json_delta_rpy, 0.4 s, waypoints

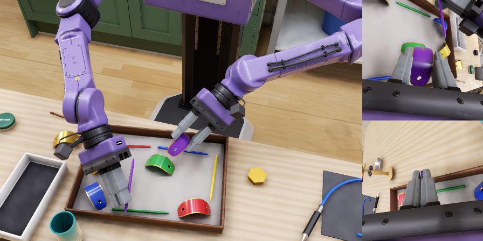R 749 65 86, 55 62 -56, 25 -76 -60, 5. L 564 132 88, 72 -47 -51, -7 -78 62, 34. Camera 1045 309 768, -60 -23 -77, -35 94 0

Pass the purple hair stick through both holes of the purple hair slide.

{"right": {"position": {"x": -6.9, "y": 7.7, "z": -2.8}, "rotation": {"roll": 10.4, "pitch": 3.4, "yaw": -15.4}, "grip": 0.00}, "left": {"position": {"x": 12.1, "y": -27.1, "z": -5.2}, "rotation": {"roll": -10.1, "pitch": 0.7, "yaw": 3.2}, "grip": 0.26}}
